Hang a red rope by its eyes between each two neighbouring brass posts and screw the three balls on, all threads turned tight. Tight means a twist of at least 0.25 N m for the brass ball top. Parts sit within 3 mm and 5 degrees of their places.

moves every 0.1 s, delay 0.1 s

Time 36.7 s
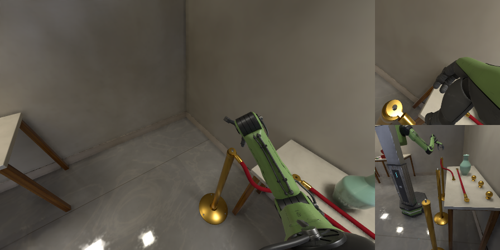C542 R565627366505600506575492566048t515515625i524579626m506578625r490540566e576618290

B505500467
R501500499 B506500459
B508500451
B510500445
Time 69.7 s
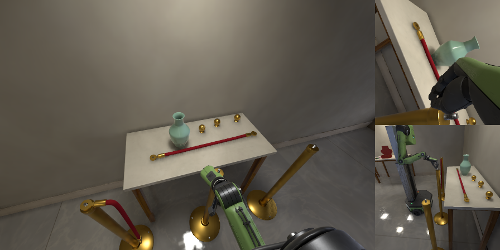C542 R523664338528588538437487577000t515542624i524550625m506550625r490541560e554637237

hold
hold
hold
hold
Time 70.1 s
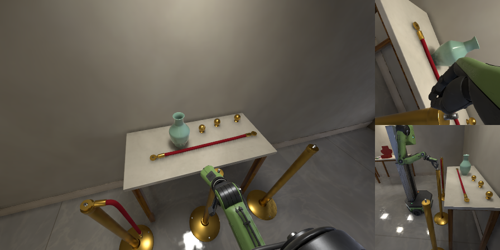C542 R523664338528588538437487577000t515542624i524550625m506550625r490541560e554637237

hold
hold
hold
hold
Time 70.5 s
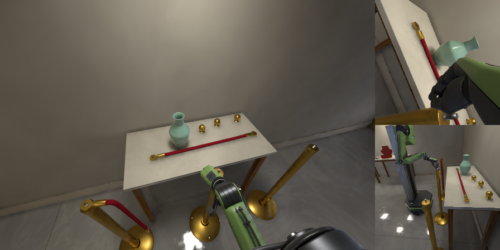C542 R523664338528588538437487577000t515542624i524550625m506550625r490541560e554637237

hold
hold
hold
hold
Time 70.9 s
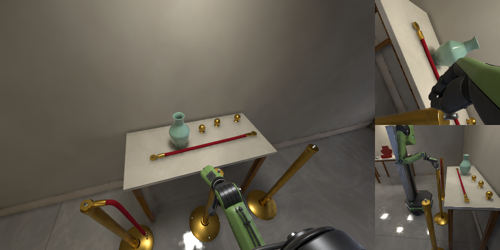C542 R523664338528588538437487577000t515542624i524550625m506550625r490541560e554637237

hold
hold
hold
hold
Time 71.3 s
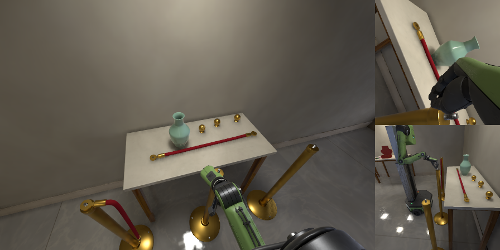C542 R523664338528588538437487577000t515542624i524550625m506550625r490541560e554637237

hold
hold
hold
hold
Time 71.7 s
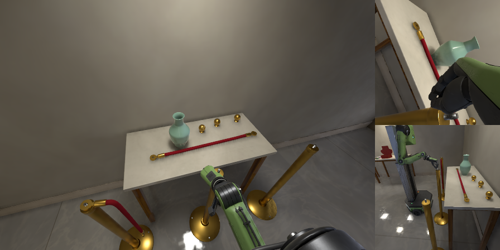C542 R523664338528588538437487577000t515542624i524550625m506550625r490541560e554637237

hold
hold
hold
hold
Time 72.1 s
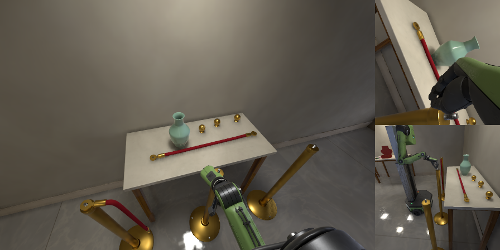C542 R523664338528588538437487577000t515542624i524550625m506550625r490541560e554637237

hold
hold
hold
hold
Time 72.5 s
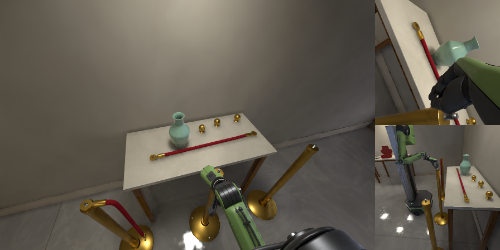C542 R523664338528588538437487577000t515542624i524550625m506550625r490541560e554637237

hold
hold
hold
hold
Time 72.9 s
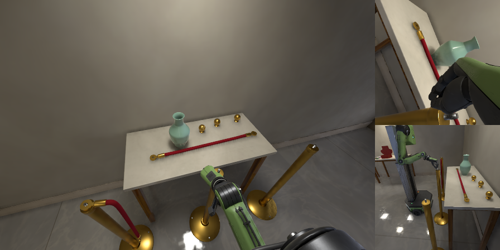C542 R523664338528588538437487577000t515542624i524550625m506550625r490541560e554637237

hold
hold
hold
hold
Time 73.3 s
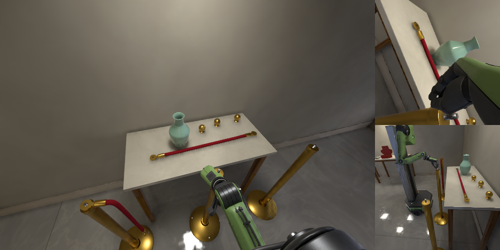C542 R523664338528588538437487577000t515542624i524550625m506550625r490541560e554637237

hold
hold
hold
hold
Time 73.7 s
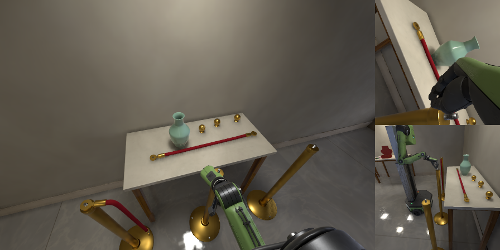C542 R523664338528588538437487577000t515542624i524550625m506550625r490541560e554637237

hold
hold
hold
hold
